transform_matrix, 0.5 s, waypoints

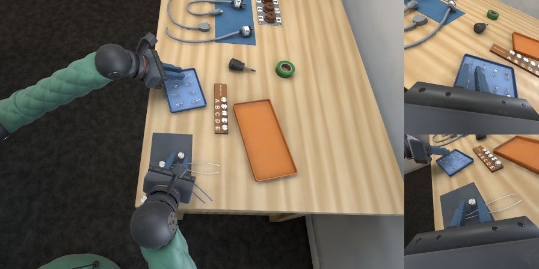R 677 87 29, 69 49 -54, 58 -81 0, 26. L 854 311 30, 80 -29 -52, -34 -94 0, 15. Camera 546 -77 643, 33 27 -90, 75 -65 9
right matrix: 0.437 0.581 0.687 0.677 0.313 -0.814 0.489 0.087 0.843 0.002 -0.538 0.029; gripper: 0.026
left matrix: 0.492 -0.340 0.801 0.854 -0.178 -0.940 -0.290 0.311 0.852 0.000 -0.524 0.030; gripper: 0.015

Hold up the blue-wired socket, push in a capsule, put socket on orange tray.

right matrix: 0.439 0.576 0.690 0.688 0.311 -0.818 0.485 0.095 0.843 0.002 -0.538 0.017
left matrix: 0.493 -0.348 0.798 0.866 -0.181 -0.937 -0.298 0.307 0.851 0.002 -0.525 0.019
